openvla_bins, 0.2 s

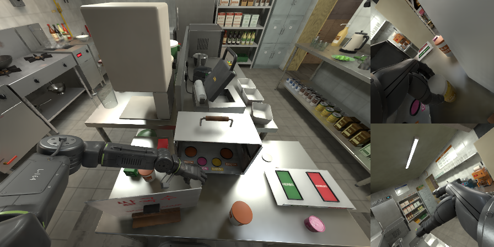R 357 -223 218, -22 -58 79, 90 -43 -6, 81, tips 13 -10 103, 18 89 104, 3 90 105, -11 90 102, -24 88 86. L 46 259 587, 21 71 67, -98 11 19, 49, tips 13 -7 105, 18 -69 106, 3 -69 105, -10 -63 102, -23 -64 92. Base. Camera 670, 0 -72 -70

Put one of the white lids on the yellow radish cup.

128 128 128 128 128 128 255 128 128 128 128 128 128 128 128 128 128 128 128 128 128 128 129 129 129 128 128 128 110 128 128 128 128 128 128 128 128 128 128 128 128 128 128 128 128 128 128
